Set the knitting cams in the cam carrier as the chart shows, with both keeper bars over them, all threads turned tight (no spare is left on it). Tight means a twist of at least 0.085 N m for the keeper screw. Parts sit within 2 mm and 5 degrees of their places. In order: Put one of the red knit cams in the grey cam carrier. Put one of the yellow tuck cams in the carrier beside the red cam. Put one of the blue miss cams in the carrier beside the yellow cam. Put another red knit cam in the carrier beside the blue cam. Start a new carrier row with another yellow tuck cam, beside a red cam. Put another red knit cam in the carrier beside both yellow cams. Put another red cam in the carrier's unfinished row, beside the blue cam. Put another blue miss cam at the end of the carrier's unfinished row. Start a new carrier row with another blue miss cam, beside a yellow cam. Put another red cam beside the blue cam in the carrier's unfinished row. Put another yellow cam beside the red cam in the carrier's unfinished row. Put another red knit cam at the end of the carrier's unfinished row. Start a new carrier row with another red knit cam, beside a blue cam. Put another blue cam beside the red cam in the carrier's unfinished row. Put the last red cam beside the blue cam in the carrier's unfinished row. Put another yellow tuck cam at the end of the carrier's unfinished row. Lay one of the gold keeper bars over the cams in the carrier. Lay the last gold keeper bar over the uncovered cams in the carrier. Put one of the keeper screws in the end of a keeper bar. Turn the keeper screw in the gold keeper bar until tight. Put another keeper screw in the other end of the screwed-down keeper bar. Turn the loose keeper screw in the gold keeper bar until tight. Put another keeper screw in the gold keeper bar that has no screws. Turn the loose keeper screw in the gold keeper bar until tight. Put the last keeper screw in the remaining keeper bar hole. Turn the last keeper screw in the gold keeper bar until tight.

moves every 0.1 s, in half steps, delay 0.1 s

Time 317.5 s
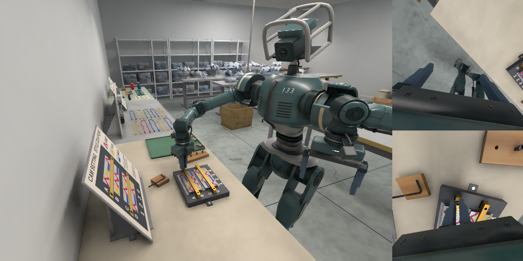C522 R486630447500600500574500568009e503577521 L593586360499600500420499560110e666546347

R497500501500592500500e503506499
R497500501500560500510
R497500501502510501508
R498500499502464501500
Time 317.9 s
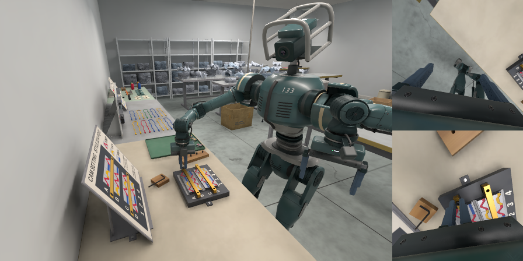C522 R486630448500600500599500517015e504579520 L593586360499600500420500560110e666546347

R501500498500422500500
R500500500499394502500
R500500500499384502500
R500500500500382500500
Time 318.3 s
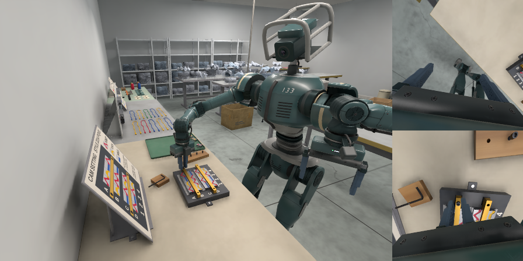C522 R485629447499600500570500571017e503577521 L593586360499600500420500560110e666546347

R500500500500380500500
R500500500499380502500
R500500500499380502500
R500498500500382500500
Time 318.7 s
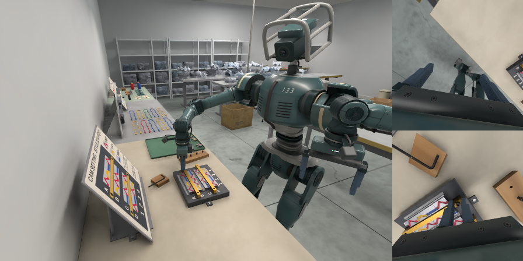C522 R485630447499600500477500597017e501573521 L593586360499600500420500560110e666546347

R500500500500382500500
R500500500499380502500
R502500501499380502500
R500498500500380500500
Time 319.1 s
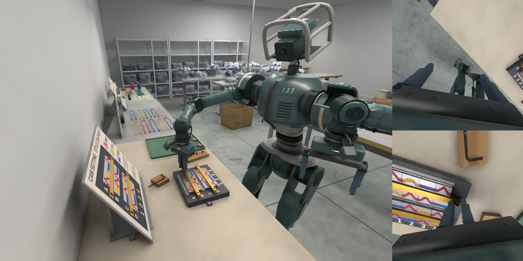C522 R486630447500600500415500552017e500571521 L593586360499600500420500560110e666546347

R500500500500382500500
R500500500500382500500
R500500500499380502500
R500500500499380502500
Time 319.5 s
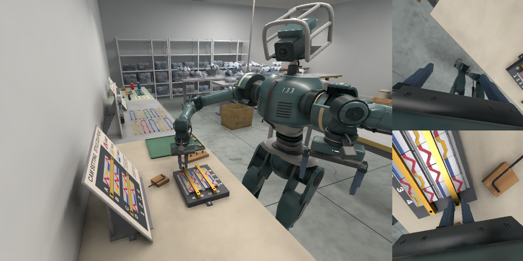C522 R486629447500600500410500456017e499568521 L593586360499600500420500560110e666546347

R500500500500380500500
R500498500500382500500
R500500500500382500500
R500500500499380502500
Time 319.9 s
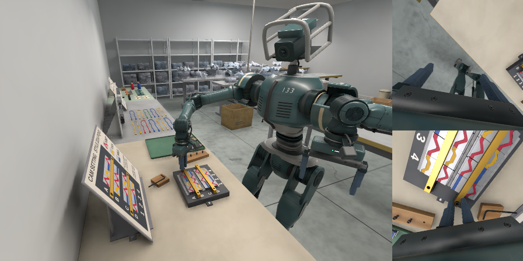C522 R486629447500600500467500405017e499566521 L593586360499600500420500560110e666546347

R500500500499380502500
R500500500500380500500
R500500500500382500500
R500500500499386502500
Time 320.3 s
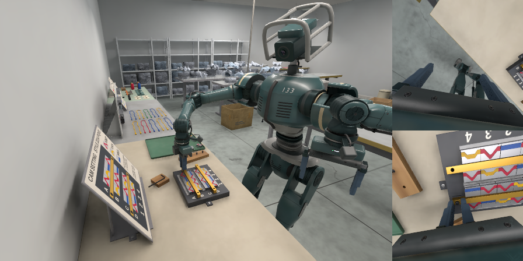C522 R485629447500600500554500416017e498564521 L593586360499600500420500560110e666546347

R500500500499408502500
R500498500500436500483
R500500500502468501500
hold
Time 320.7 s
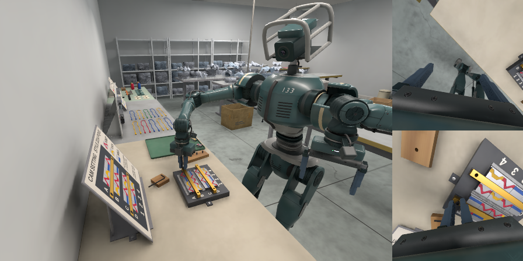C522 R486629448500600500592500461010e498562521 L593586360499600500420500560110e666546347

R500500500500500500500
hold
hold
R500500500500522500500
R500500500500548500500
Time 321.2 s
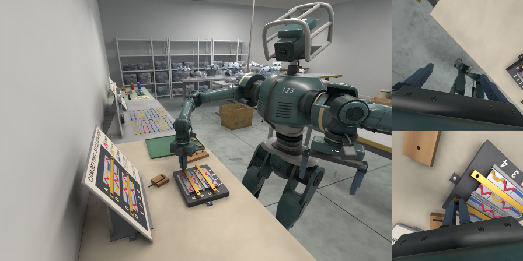C522 R486629448500600500592500461009e498562520 L593586360499600500420500560110e666546347

R500502500500580500500
R500502500501604498500
R500502500501616498500
R500502500500618500500e501502503
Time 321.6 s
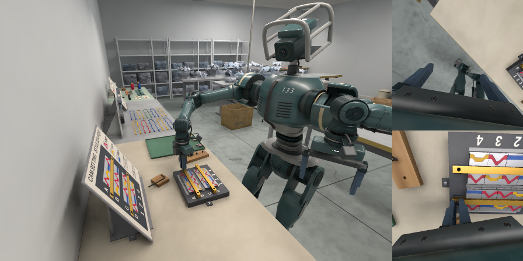C522 R485629448500600501539501408009e499564520 L593586360499600500420500560110e666546347

R500502500500620500500
R501502498498620499500
R501502498498618499500
R501502498499618497500
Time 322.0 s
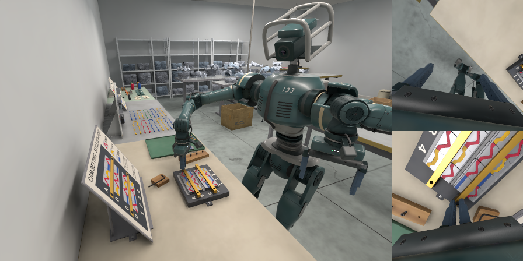C522 R485629448500600500463500407009e499565521 L593586360499600500420500560110e666545347

R501502498499620497500
R501502498500620500500
R499502497500620500500
R499502497500618500500
